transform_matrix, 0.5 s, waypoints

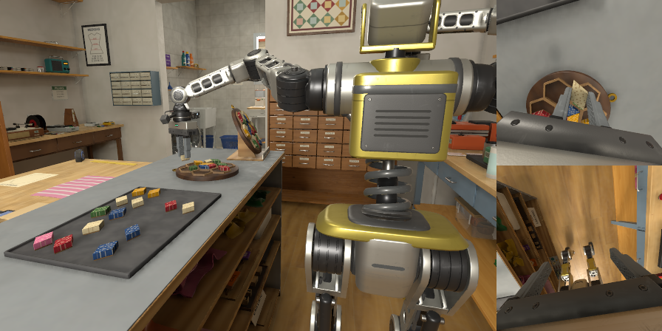R 394 -89 295, 0 0 -100, 0 -100 0, 110. L 237 648 90, -1 0 -100, 44 90 0, 29. Base. Camera -755 106 313, 93 28 -24, 29 -96 -1
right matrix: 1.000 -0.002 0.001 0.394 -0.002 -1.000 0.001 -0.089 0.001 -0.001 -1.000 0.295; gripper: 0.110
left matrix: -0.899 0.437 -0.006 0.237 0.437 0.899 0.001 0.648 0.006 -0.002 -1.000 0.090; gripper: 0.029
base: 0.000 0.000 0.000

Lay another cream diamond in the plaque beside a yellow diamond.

left matrix: -0.916 0.402 0.002 0.336 0.402 0.916 0.001 0.678 -0.002 0.001 -1.000 0.080; gripper: 0.020
